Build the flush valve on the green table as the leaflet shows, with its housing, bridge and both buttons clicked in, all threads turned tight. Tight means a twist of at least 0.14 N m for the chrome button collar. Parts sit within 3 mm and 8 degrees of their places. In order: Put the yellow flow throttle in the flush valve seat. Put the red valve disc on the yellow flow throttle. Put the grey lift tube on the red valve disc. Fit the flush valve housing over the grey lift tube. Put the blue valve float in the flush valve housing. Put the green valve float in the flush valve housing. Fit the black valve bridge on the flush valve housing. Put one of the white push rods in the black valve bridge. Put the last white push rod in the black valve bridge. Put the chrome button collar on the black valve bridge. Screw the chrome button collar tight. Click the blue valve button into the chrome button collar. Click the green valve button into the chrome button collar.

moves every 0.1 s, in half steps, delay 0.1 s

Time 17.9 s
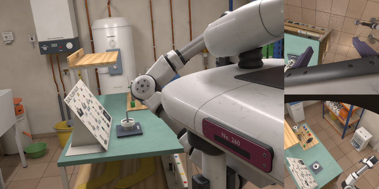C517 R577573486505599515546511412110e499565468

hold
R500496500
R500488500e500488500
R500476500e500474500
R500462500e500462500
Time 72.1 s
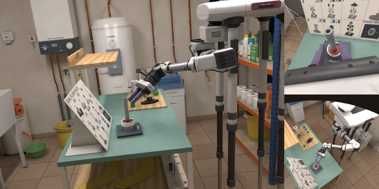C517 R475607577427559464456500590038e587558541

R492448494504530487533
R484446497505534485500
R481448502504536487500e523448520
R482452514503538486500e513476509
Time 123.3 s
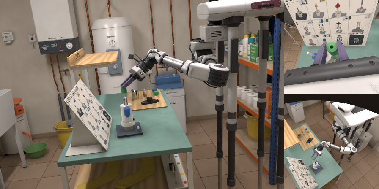C517 R466590585423560478473500596028e578576541

R500508500
R500508500
R500506500
hold
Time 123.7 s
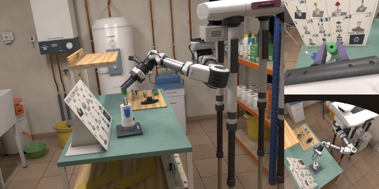C517 R465592585423560478473501596028e579578541

hold
hold
R502506501
R502514501
R502526501e506510501
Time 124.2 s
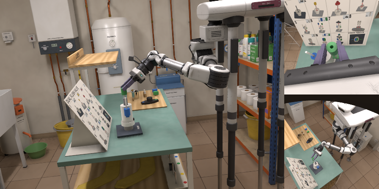C517 R466593585423560478473501596028e579578541

R500534500
R499540502
R501542503
R502542501
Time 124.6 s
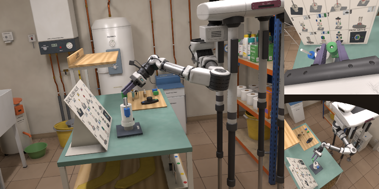C517 R465600584423560478473501596028e580582541

R502540501502500501500
R501530503
R501520503
hold
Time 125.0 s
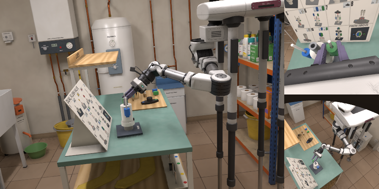C517 R466608584423559478472500596028e581587542

R501504503501500498517
hold
hold
hold
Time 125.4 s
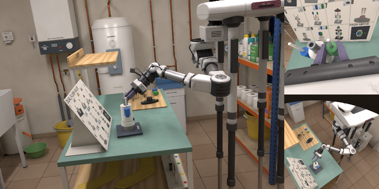C517 R466609584423560477472500596028e581588542

hold
hold
hold
hold
R508494502
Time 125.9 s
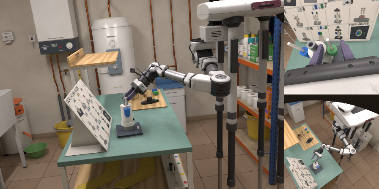C517 R466609585423560478472500596045e581588542

R520490505
R534482508e526486497
R539476510500502500514e530482499
R529466510500506500500e523472498
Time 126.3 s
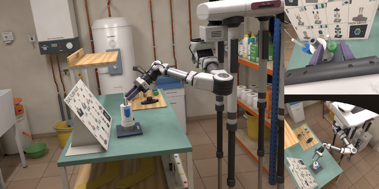C517 R471606586423560478473500596045e584587542

R506456505499510497500e510464494
R478440505499520493500
R457428510502530492500
R453426524501536494500
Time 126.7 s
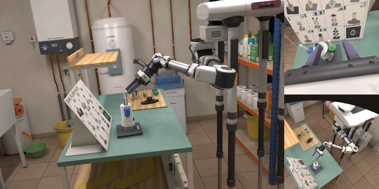C517 R470595588423562486483501599059e586579541

R457434541500538496500
R468448565499540497500
R482464582500540500500
R497484597501540503500
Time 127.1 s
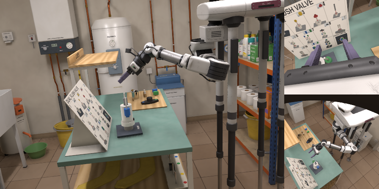C517 R462583598424565508511500599059e578569540

R508498606501540503500
R520516613501540503500
R528530614501540503500
R533544610501538503500
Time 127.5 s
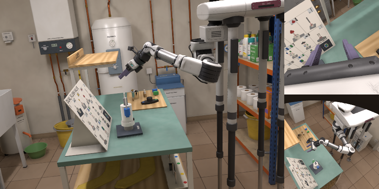C517 R465584620428563529538500592059e570571541

R535552606501538503500
R537558601501540503500
R537560592502540501500
R535558582500540500500
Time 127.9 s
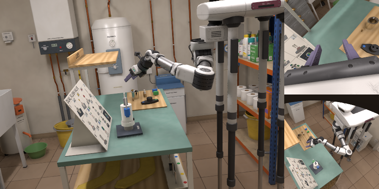C517 R472595642438562548562501578059e563579543

R532556576499540497500
R532554571499540497500
R534554568498540499500
R543556566498540499500
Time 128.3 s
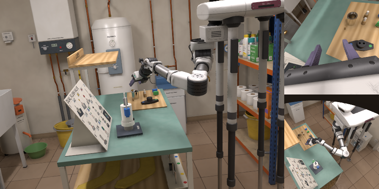C517 R479606657455563564582500557059e556585546

R551558568498538499500
R562562568500534500500
R568562565502528501500
R563558553503520499500
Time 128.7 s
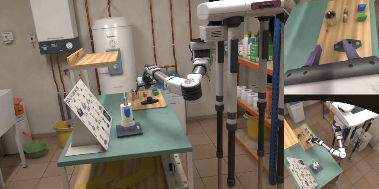C517 R490619671473563573594501534059e550591549

R549552540503514499500
R529542523500508500500
R513530509
R504516502
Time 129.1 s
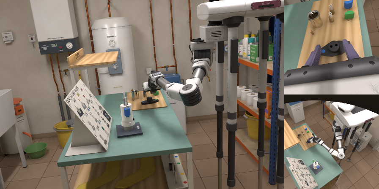C517 R499629678479563575597501526059e549599552

hold
hold
hold
R499504502
R497512505
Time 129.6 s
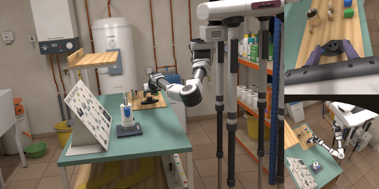C517 R499631678479563575597501526059e549599552

R497522510
R496530513
R497534516503500499500
R497534516
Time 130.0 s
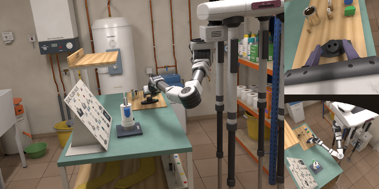C517 R499636681479563575597500526059e548602554

R496526512
R497516505
R499508502
hold
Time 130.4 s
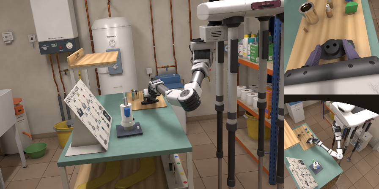C517 R498641683480562576597500526059e547606556

hold
R500500500500500500469
hold
hold
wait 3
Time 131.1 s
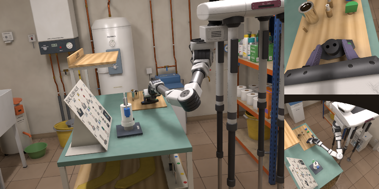C517 R498641683480562576597500526050e547606556

hold
hold
hold
R500494500
R500486500
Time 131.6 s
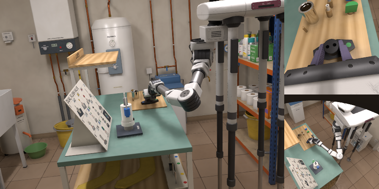C517 R498641683480562576597500526038e547606556

R500474500
R500468500
R500470500
R500478500
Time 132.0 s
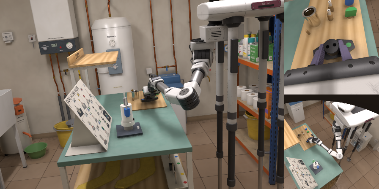C517 R498635683480562576597500526038e546604555

R500488500
hold
hold
R499490497
R498478495
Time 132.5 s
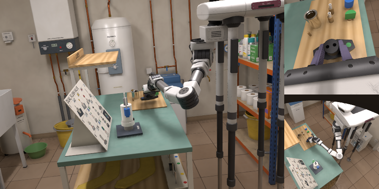C517 R498633683480562576597500526038e545603555

R489462481498498499500
R479450465498496499500
R467440441500488500500
R459438424502480501500
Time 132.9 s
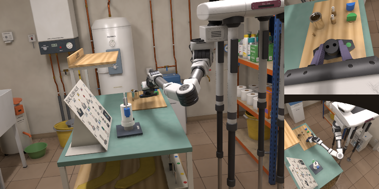C517 R496626679479563575596500527038e546598553

R457438412501474503500
R457440405499468502500
R459442402500464500500
R463446399500464500500
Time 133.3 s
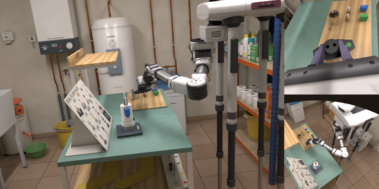C517 R487613662465562570590500544038e558590546

R466446396500462500500
R472446395500460500500
R479446394502460501500
R484448392501460503500
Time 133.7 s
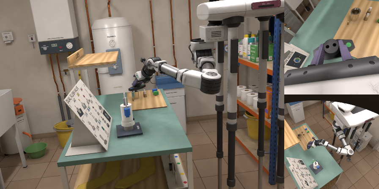C517 R480601640448562559575500567038e572583542

R488450389499460502500
R490452388500460500500
R495454388500460500500
R498456387500460500500
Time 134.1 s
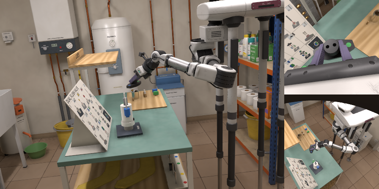C517 R477591618433561541553500585038e588578541

R497460383499462502500
R498466381499462502500
R497474380500460500500
R492484380500460500500
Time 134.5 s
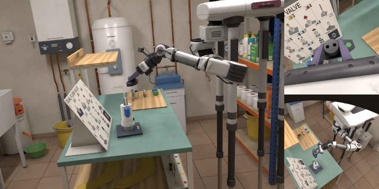C517 R477582594423561521527501596038e599574542

R482500387500462500500
R473516400499466502500e502492501
R467532437499474502500
R465538472500484500500
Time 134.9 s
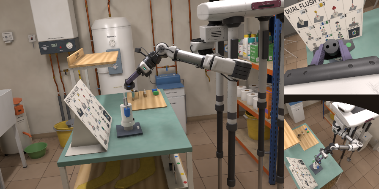C517 R474582570421561500501500600038e603571543

R470534498500492500500
R480524508
hold
R498502504
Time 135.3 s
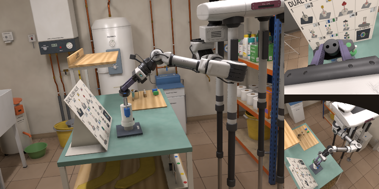C517 R468588567421560494493501600038e598573542

R499500502
R499500502
hold
hold
R499500506
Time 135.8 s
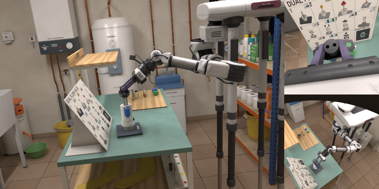C517 R467589568421560494493501600038e597574542

R499502515500498500500
R498506526
R498510530500498500500
R500512522
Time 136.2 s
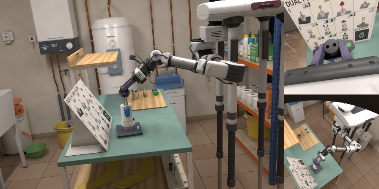C517 R467589571421560493492501600038e596574542

R501512512
R500512504501500498500
R500512500
R500510500
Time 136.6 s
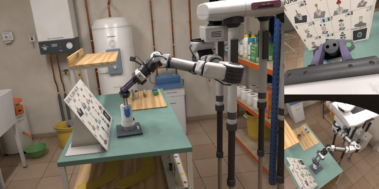C517 R467592574421561493491501600038e595575542

R500510500
R500506500
hold
hold
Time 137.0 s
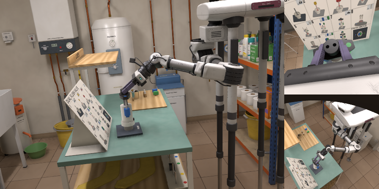C517 R467594573421561493491501600038e595576542

hold
R500502500
R500506500
R500508500501500498500
R500512500
R498518499500500496500
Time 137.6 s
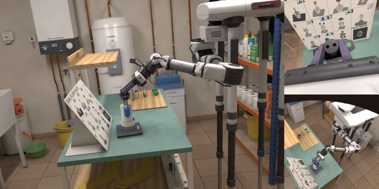C517 R467594573421561493491500600038e594576542

R498522499
R498526499501500494500
R497530501
R497534501502500492500
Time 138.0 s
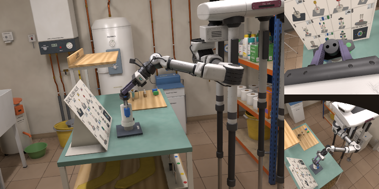C517 R467594573421561493491500600038e594577542

R497536501
hold
hold
R497538501
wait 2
R497528501501500494500
R500518500500498496500
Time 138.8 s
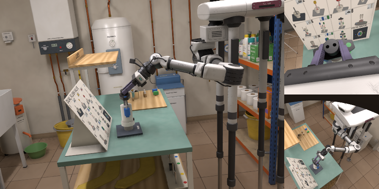C517 R467594573421561493491500600038e594577542

R500508500499498497500
R502502501500500500500e506494501
R502498501
R502496501
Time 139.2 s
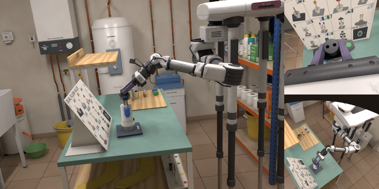C517 R467594573421561493491500600038e595577542

hold
hold
hold
R500498500
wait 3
R502500501500500500517
hold
hold
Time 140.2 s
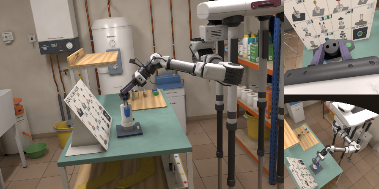C517 R467594573421561493491500600038e595576542

R500500500
R503498499
R511490501
R521480503497498501500
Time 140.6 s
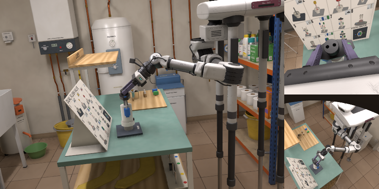C517 R467594573421561493491500600055e595576542

R533470505
R539462510500502500477
R540460528500510500500
R528462556500518500500
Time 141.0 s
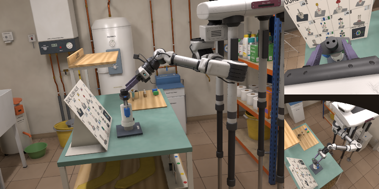C517 R473588575421561492491501600055e600573542

R512472588501528498500
R500482609501536498500
R492494621500540500500
R486504623500540500500e432492489
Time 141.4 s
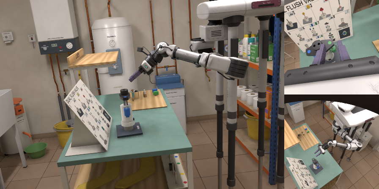C517 R477582591422562507510501600032e598569542

R484510624500540500500
R486516624500540500500
R488518624502540501500
R494522622502540501500
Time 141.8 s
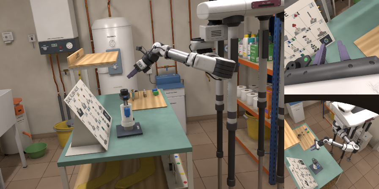C517 R474583617427562529537501593032e583568540

R497526619502538501500
R502528619502536501500
R506530619502534501500
R511534617502534501500e411514523
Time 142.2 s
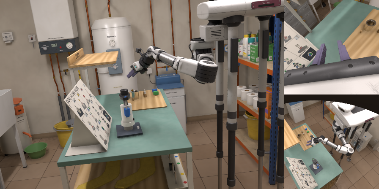C517 R473589642437561548561501579032e563571542

R517534615502530501500e409514531
R520536613502528501500e412518535
R522536613502526501500e411526541
R526538611502524501500e411528550
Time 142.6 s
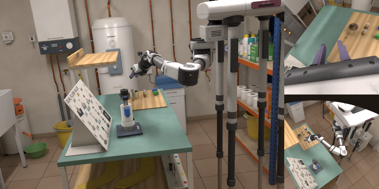C517 R476596666449560561577500564032e544574549

R528538612502522501500e411532559
R527538609502520501500e414534567
R527538609502518501500e417536573
R527542607502516501500e424540578
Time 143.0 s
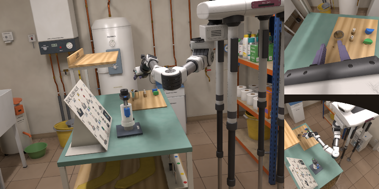C517 R482604689459559569586500551032e526581561

R528544605502516501500e431540582
R526548602502514501500e441544584
R524552601502512501500e449546586
R522556591501510498500
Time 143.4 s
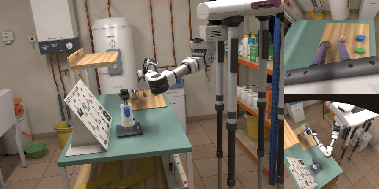C517 R487613711467558574591501541032e511589578

R516558572500508500500
R509552549
R506540525502502501500
R502524510
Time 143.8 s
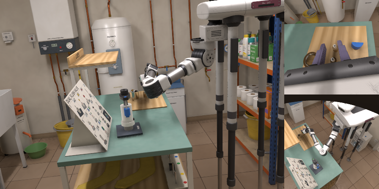C517 R491625727471558576593501535032e506598592

hold
R500502500
hold
hold
R499504502
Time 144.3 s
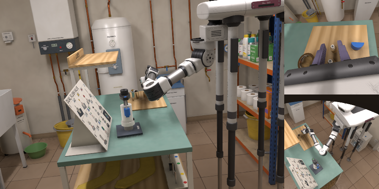C517 R491628728471558576594500535032e506601593

R496510504
R493520510
R493528514
R495532515
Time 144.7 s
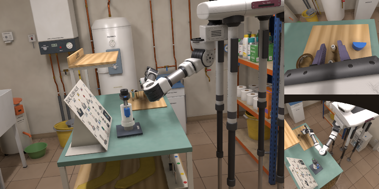C517 R490631729471558576594500535032e506602594

R495532515
R495524511
R497516505e497500505
Re496494500
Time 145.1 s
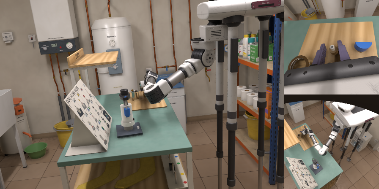C517 R489637732471558576594500535032e507606597

R500502500500502500500
hold
R500500500500500500476
R500500500
